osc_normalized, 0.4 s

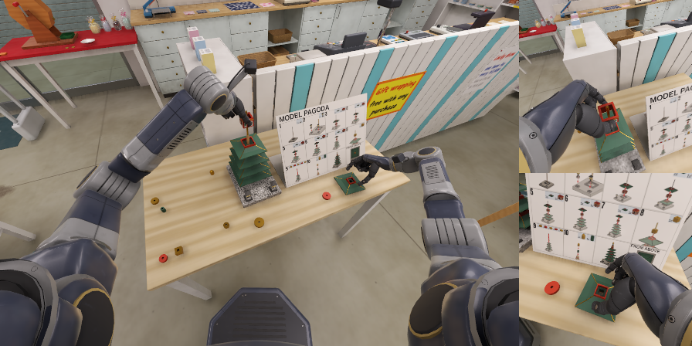R 586 -384 61, -16 47 -87, 95 32 0, 45, tips 15 6 124, 15 87 126, 6 44 74, -10 40 66, -21 39 60. L 621 52 311, 21 -45 -87, -91 -42 0, 19, tips 15 -23 124, 15 -68 126, 6 -45 63, -10 -42 56, -22 -42 51. Base. Camera 110 0 679, 61 1 -79, 1 -100 0

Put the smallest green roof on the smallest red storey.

[0.000, 0.000, 0.000, 0.000, 0.000, 0.000, 0.07, 0.000, 0.000, 0.000, 0.000, 0.000, 0.000, 0.000, 0.000, 0.000, 0.000, 0.000, 0.000, 0.000, 0.000, 0.000, -0.002, -0.002, -0.363, 0.000, 0.000, 0.000, 0.92, 0.000, 0.000, 0.000, 0.000, 0.000, 0.000, 0.000, 0.000, 0.000, 0.000, 0.000, 0.000, 0.000, 0.000, 0.000, 0.000, 0.000, 0.000]
